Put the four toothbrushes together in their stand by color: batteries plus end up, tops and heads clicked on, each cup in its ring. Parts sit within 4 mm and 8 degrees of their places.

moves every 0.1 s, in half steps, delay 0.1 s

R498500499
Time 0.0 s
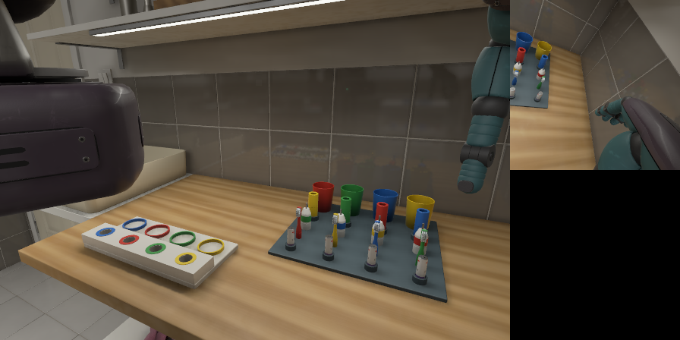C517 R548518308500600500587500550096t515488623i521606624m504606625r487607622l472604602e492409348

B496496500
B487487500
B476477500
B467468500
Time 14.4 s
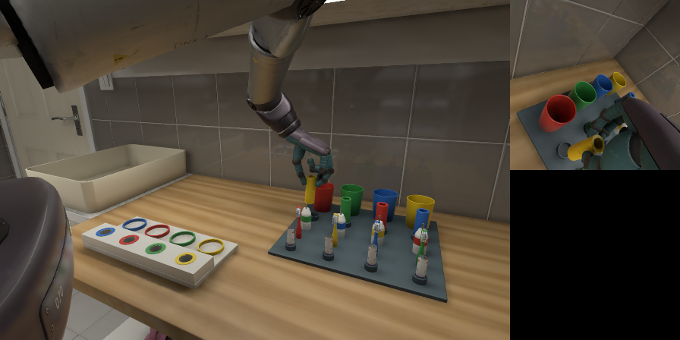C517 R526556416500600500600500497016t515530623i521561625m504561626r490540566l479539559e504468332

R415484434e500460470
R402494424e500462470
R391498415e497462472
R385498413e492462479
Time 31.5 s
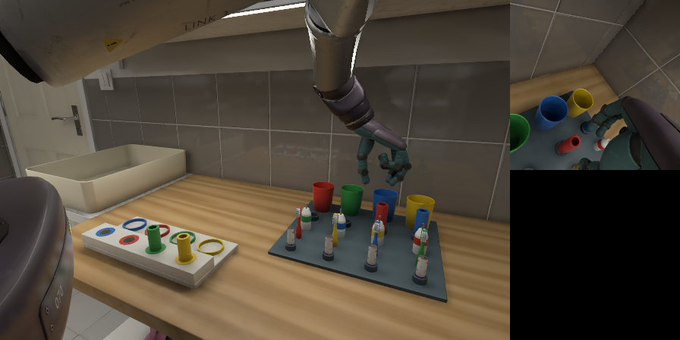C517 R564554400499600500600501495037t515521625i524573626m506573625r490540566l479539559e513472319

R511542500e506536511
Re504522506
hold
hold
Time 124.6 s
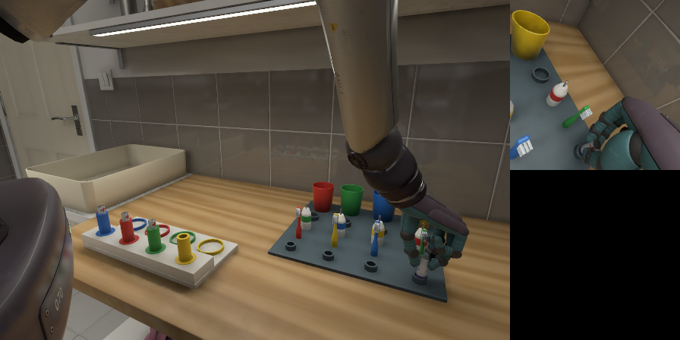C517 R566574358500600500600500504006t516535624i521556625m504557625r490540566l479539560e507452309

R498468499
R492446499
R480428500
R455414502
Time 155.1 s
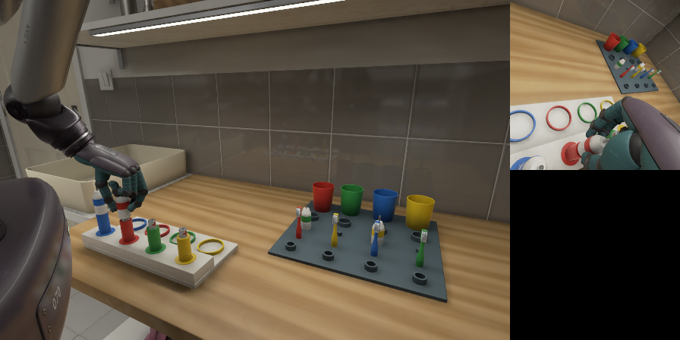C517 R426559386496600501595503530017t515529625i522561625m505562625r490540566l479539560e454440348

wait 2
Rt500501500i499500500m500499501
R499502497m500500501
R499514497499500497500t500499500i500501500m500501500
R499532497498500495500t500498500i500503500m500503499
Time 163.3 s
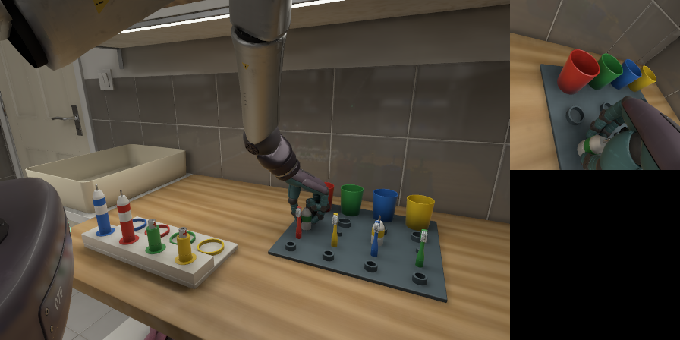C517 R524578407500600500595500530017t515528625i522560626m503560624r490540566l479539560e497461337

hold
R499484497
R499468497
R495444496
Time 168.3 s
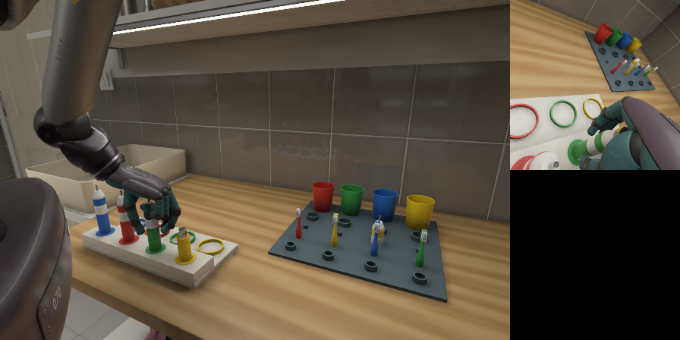C517 R444569378499600500595501530035t515521625i522571626m504571625r490540566l479539560e462443348

R499542497m502502501
R499534497500500500500t500501500i501500500m502501500
R499534497
R499538497
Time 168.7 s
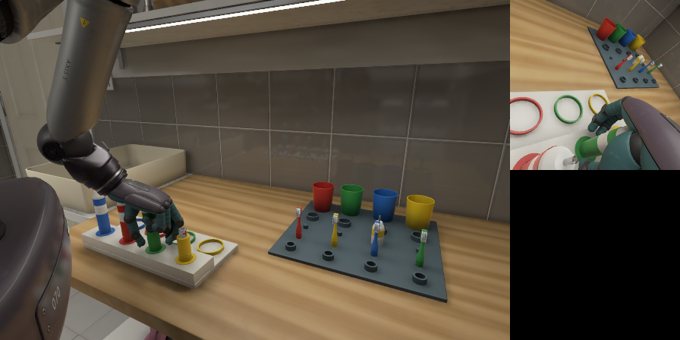C517 R444574378499600501595500530037t515521624i523572625m506572625r490540566l479539560e462447352

R500534496
R498532495
hold
hold
hold
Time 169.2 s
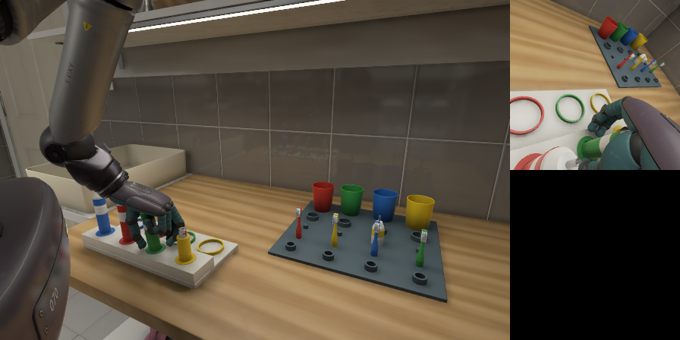C517 R444574378498600501595501530037t515521625i523572626m507572625r490540566l479539560e462447352

R499516493
R499498493
R498470495
R500436496t500501500
R499398497
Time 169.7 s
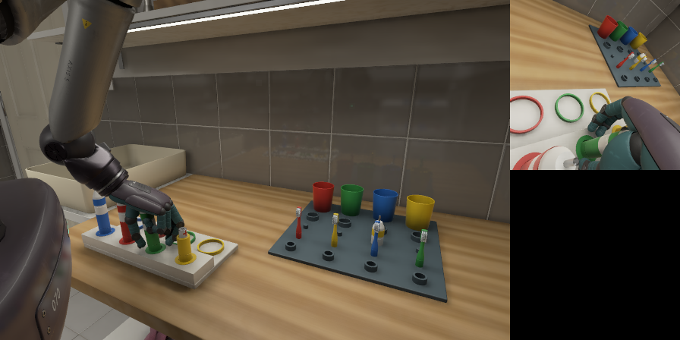C517 R444572378498600500595502530036t515521625i523572626m507572625r490540566l479539560e462444349

R500372496
R504362495
R508362497
R524376500
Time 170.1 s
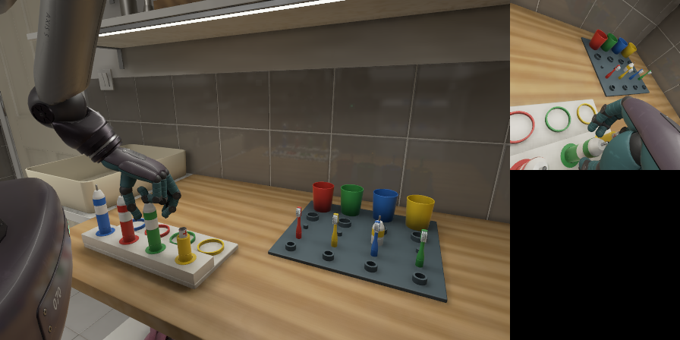C517 R444553378499600500595501530036t515522625i523572626m507572625r490540566l479539560e461428333

R541394501
R562424503
R576450505
R595474507
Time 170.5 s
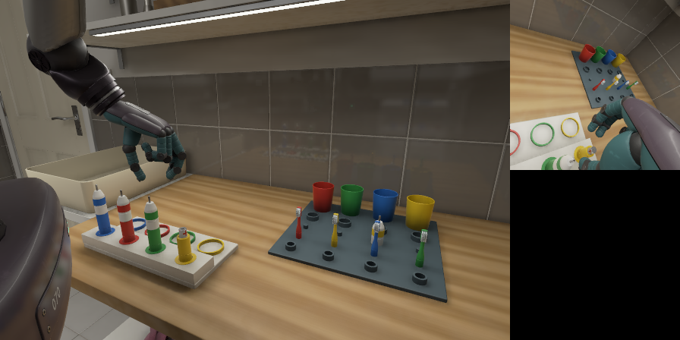C517 R451537378499600500595501530036t515522625i523572626m507572625r490540566l479539560e461420317

R612488508
R627496510
R636498509
R638498508
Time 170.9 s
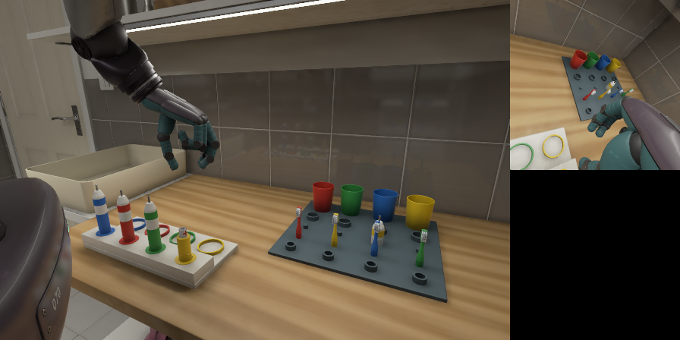C517 R469535380499600500595501530036t515522625i523572626m507572625r490540566l479539560e465419311

R640498509
R640500509
R642500510
R640500509
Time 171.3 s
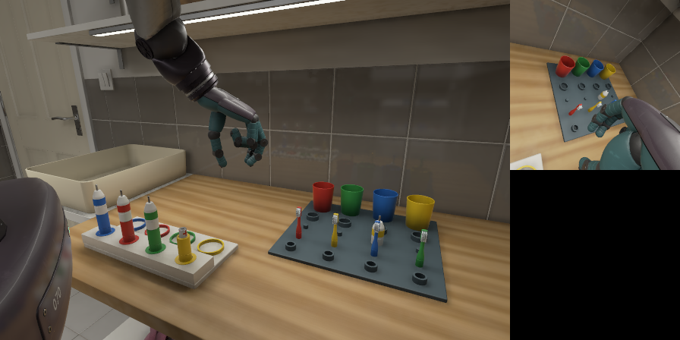C517 R491535382499600500595501530036t515522625i523572626m507572625r490540566l479539560e472421308

R640502509
R640506509
R640510509
R638516508
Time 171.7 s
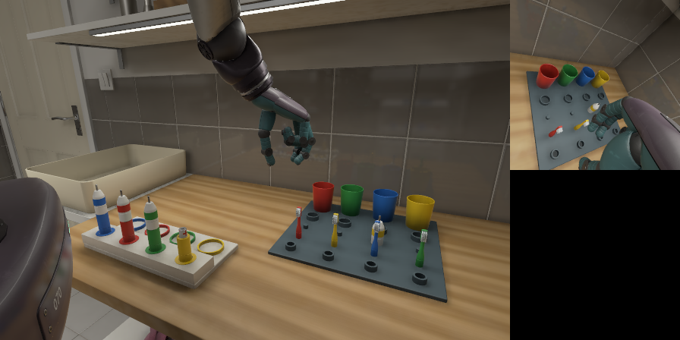C517 R514535385499600500595501530036t515522625i523572626m507572625r490540566l479539560e481426307

R636522509
R636532509
R634540508
R628552508
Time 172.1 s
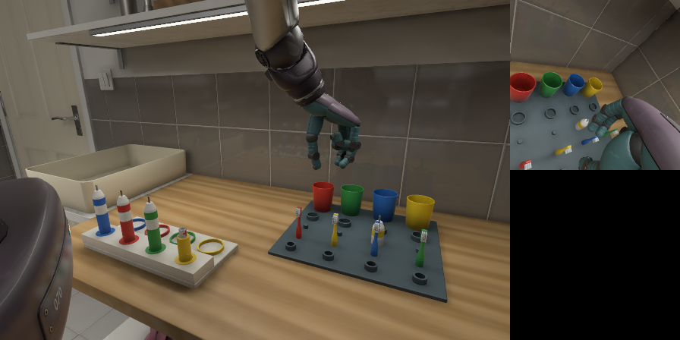C517 R536540387498600500595502530036t515522625i523572626m507572625r490540566l479539560e492434309

R619564506
R602576507
R581584505
R551580503
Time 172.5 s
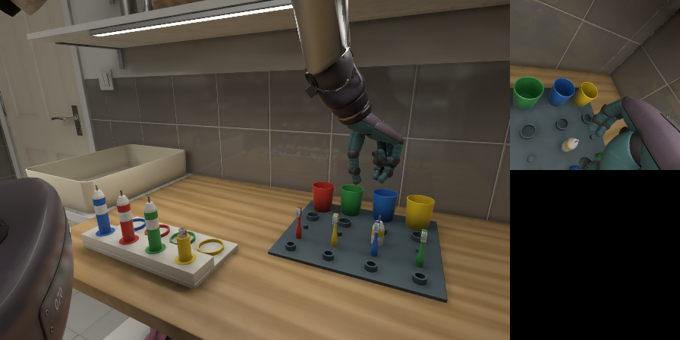C517 R555550388498600500595502530036t515522625i523572626m507572625r490540566l479539560e503447312

R526566500
R509542500
R501522498
R499508497
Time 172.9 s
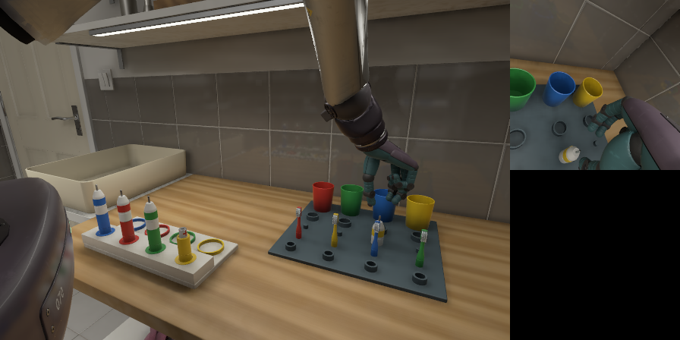C517 R560560389499600500595501530036t515522625i523572626m507572625r490540566l479539560e506453314

hold
hold
hold
R499510497
R497524497499500497500
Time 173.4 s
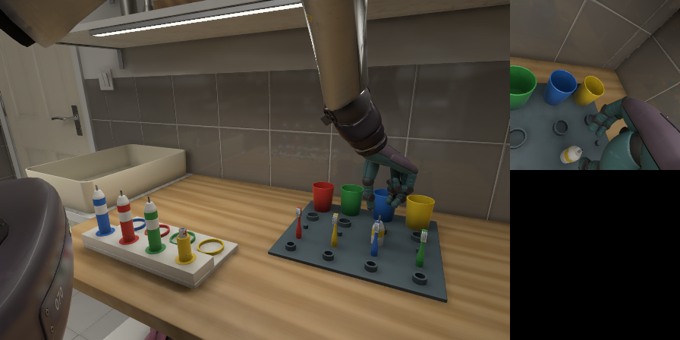C517 R560561389499600500595501530036t515522625i523572626m507572625r490540566l479539560e506453315

R496544498
R496558498
R498566499
R499566497
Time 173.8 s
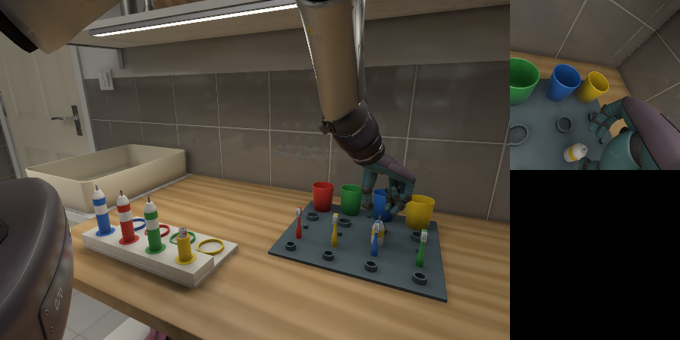C517 R559568389500600500595500530036t515522625i523572626m507572625r490540566l479539560e507458318

R499556497
R499544497
R498526499
hold
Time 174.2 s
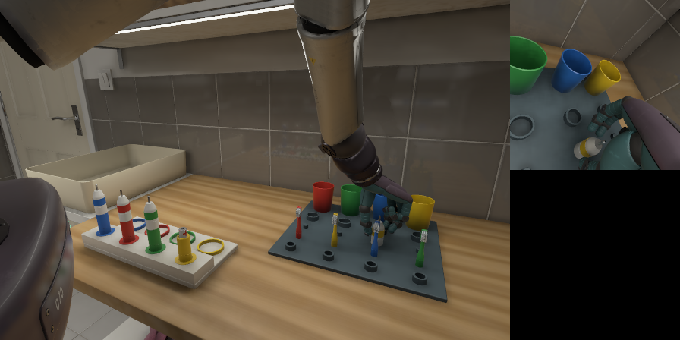C517 R560577389500600500595500530036t515522625i523572626m507572625r490540566l479539560e508463321

hold
hold
hold
Rt501508500i498488500m497488500
hold
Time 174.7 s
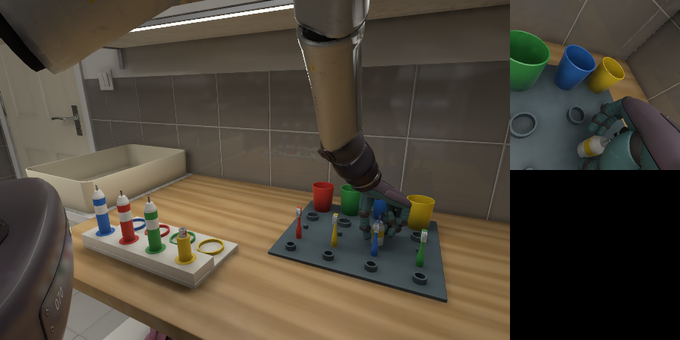C517 R559578389500600500595500530035t515522625i523572626m506572625r490540566l479539560e508463321

hold
Rt500503500
Rt500504500i499497499
Rt500506499i499496499m501499500
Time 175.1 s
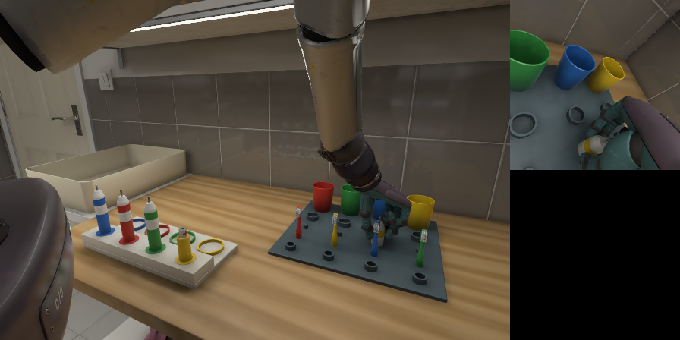C517 R559578389500600500595500530019t516528625i521562626m503561626r490540566l479539560e508463321

Rt500508498i499496498m501498499
Rt500510497i499495498m502498499
Ri500494497m501497498
Rt500511497i500493498
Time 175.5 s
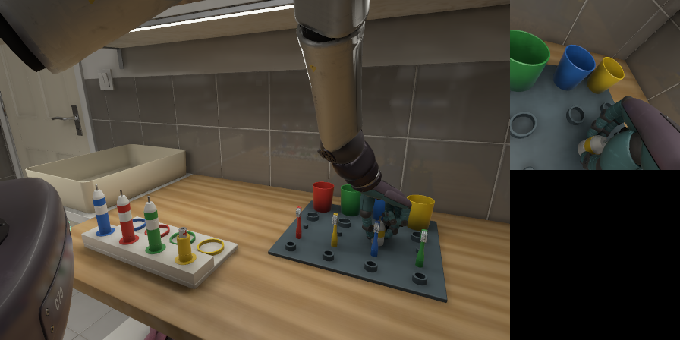C517 R559578389500600500595500530017t516529625i520562625m505562625r490540566l479539560e508463321

hold
hold
R499484497
R499466497
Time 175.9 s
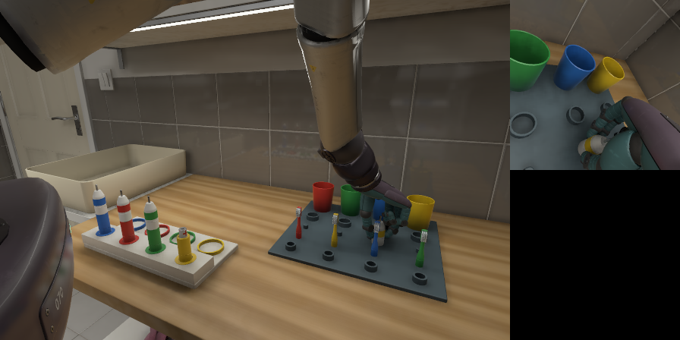C517 R559578389500600500595500530017t516529624i521561625m505562625r490540566l479539560e508463321

R493442495
R483424495
R460408491
R437398485
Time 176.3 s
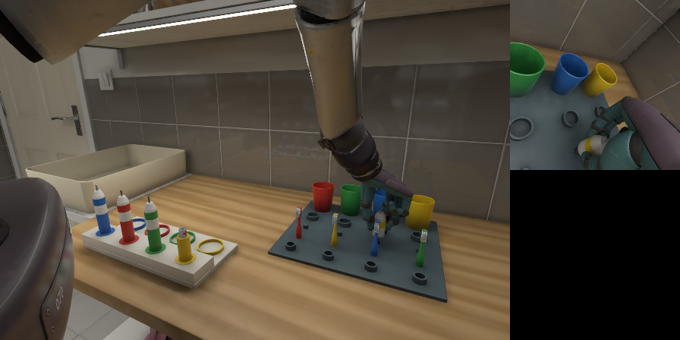C517 R557568388500600500595500530017t516529624i521561625m505562625r490540566l479539560e506455318

R413400479
R397410477
R383424473
R375438471
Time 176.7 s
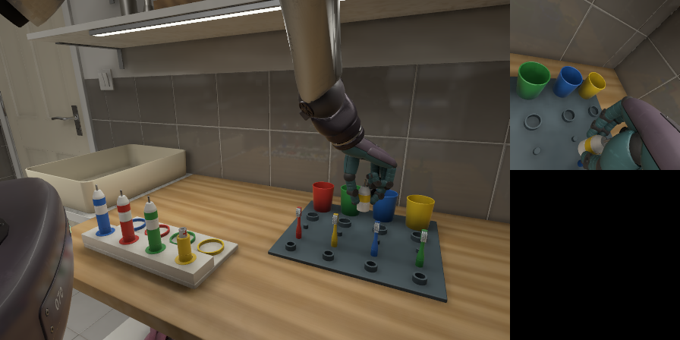C517 R545554386501600500595499530017t516529624i521561625m505562625r490540566l479539560e496440313

R368452468
R364464467
R359474467
R359484467
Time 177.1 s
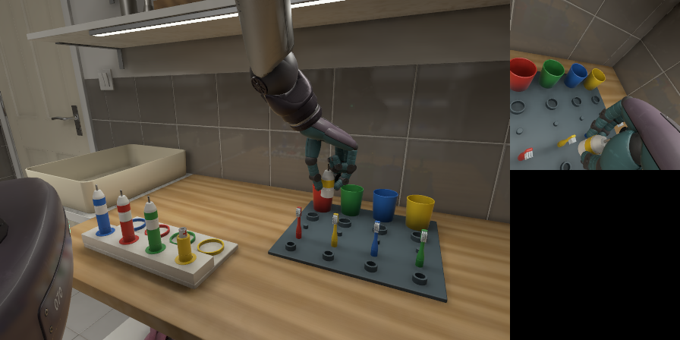C517 R524546381501600500595499530017t516529624i521561625m505562625r490540566l479539560e485429310

R359492469
R359496469
R359498469
R359498467
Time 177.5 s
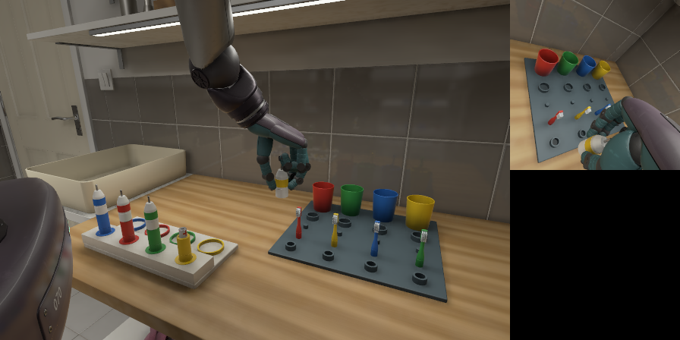C517 R498545376501600500595500530017t516529624i521561625m505562625r490540566l479539560e476424311

R359500467
R359500467
R368502468
R378504470
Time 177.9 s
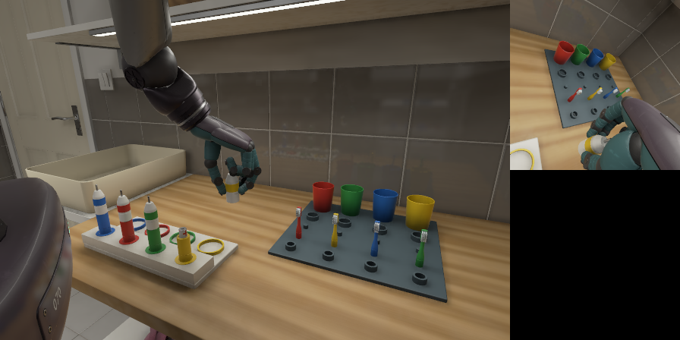C517 R478545372501600500595500530017t516529624i521561625m505562625r490540566l479539560e468421313

R402510475
R426514481
R455524487
R477530492
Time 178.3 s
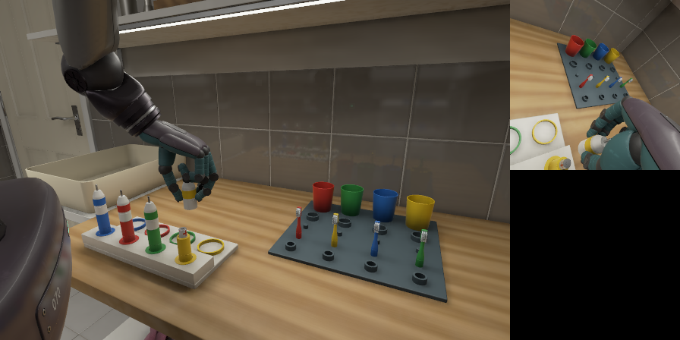C517 R462547368501600500595499530017t516529624i521561625m505562625r490540566l479539560e465422318

R491524496
hold
R499504497502500501500
hold
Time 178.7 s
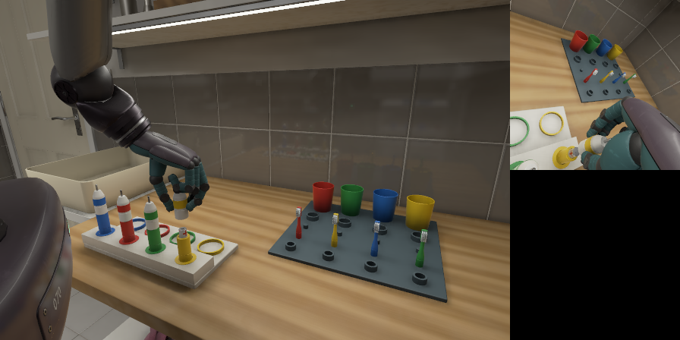C517 R461550368500600500595500530017t516529624i521561625m505562625r490540566l479539560e466424322

hold
hold
R500508500499500502500
R497518501497500501500
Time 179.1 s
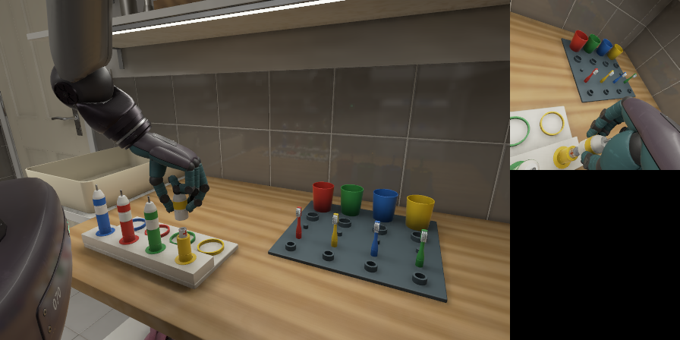C517 R461551368500600500595500530017t516529624i521561625m505562625r490540566l479539560e466424322

R497526501
R498528499
R499526497
R499524497
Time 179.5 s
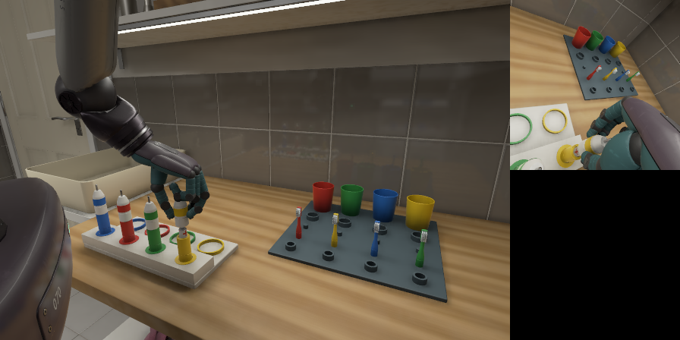C517 R461555368499600499595501530017t516529624i521561625m505562625r490540566l479539560e468428327

R499524497
R499526497
R499520497
hold
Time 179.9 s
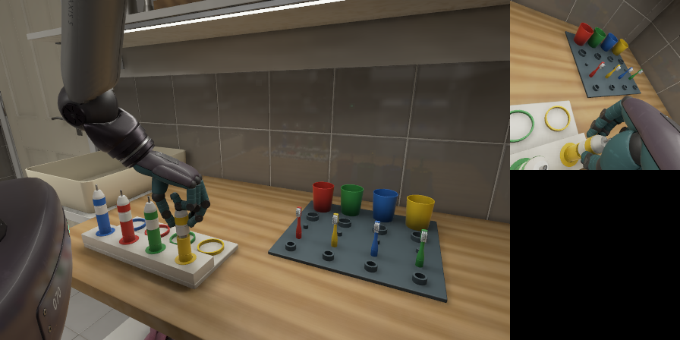C517 R461559368499600499595501530017t516529624i521561625m505562625r490540566l479539560e470431331

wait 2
Rt499501500i500499500m499499500
R499502497t499500500i500499500
R501514498t500499500i500501500m500501500
R502530496t500498500i500503500m501503500
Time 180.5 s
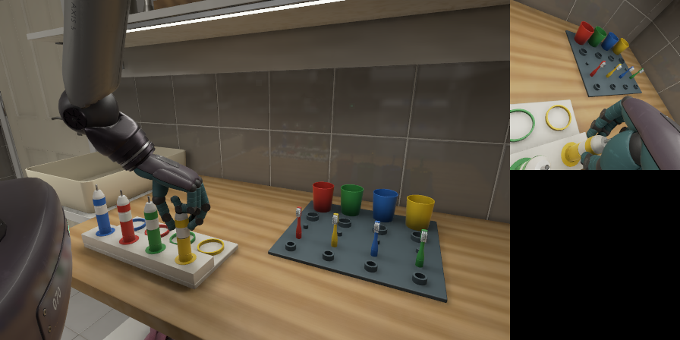C517 R461560368500600499595501530019t515528625i521562626m504562625r490540566l479539560e470431332

R502552496t501496500i499505500m501506500
R501564498503500499500t500492500i501509500m501509500
R501560498t500494500i502508500
R499552497t500497500
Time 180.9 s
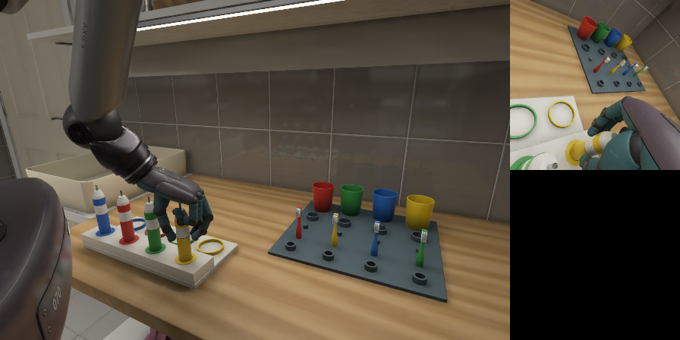C517 R461568368500600499595501530032t515522625i521569625m505569625r490540566l479539560e472439340

R500540496i502502500m501502500e513544534
R500536496
R500534496
R499540497
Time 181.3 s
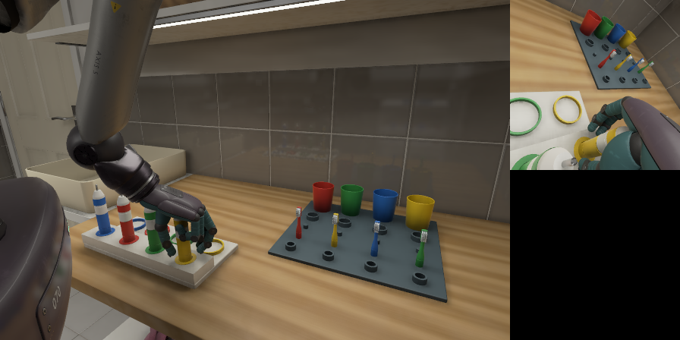C517 R461573368500600500595500530037t515521625i524572625m506573625r490540566l479539560e474444344

R497536497
hold
hold
hold
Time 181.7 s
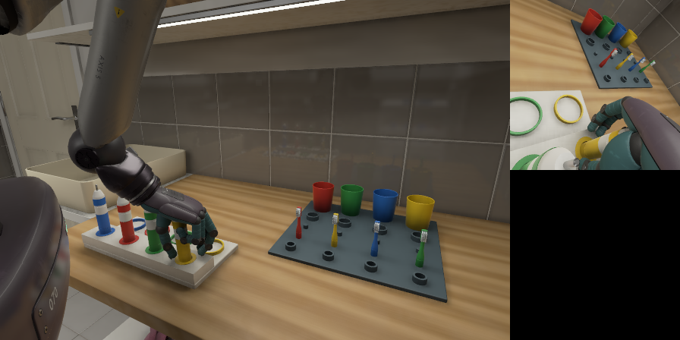C517 R461574369500600501595500530037t515521625i524572625m506573625r490540566l479539560e474444344

R498518495
R498500495
R498470495
R497436497
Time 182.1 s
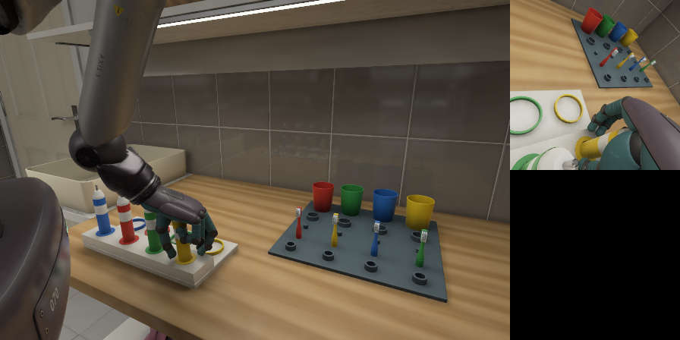C517 R461573368499600500595501530037t515521625i524572625m506573625r490540566l479539560e474443342

R499402497
R498382495
R498390495
R500410496
